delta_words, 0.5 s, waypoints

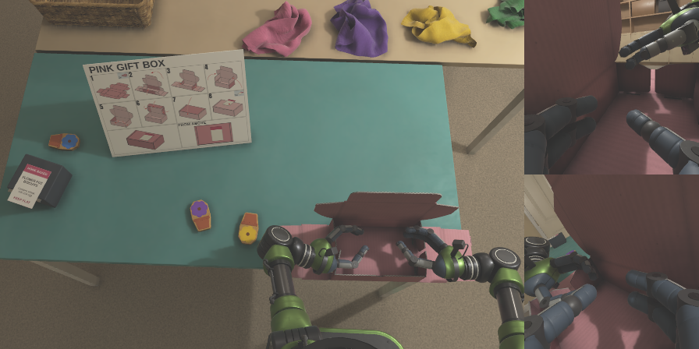R 370 1205 281, -80 19 56, 59 32 74, 28, tips 0 -23 146, 12 22 147, -12 23 147. L 255 1236 284, 91 17 38, 35 21 -91, 28, tips 0 23 145, 12 -22 146, -12 -22 147. Base. Camera 1309, 0 93 36, 100 0 0

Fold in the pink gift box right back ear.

R right 0 open 1t500500500i500500500m500500500 L right 2 down 6 near 2 tipaway 3 cw 1 tipright 1 close 1t500501500i500500500m500500500 B500500500
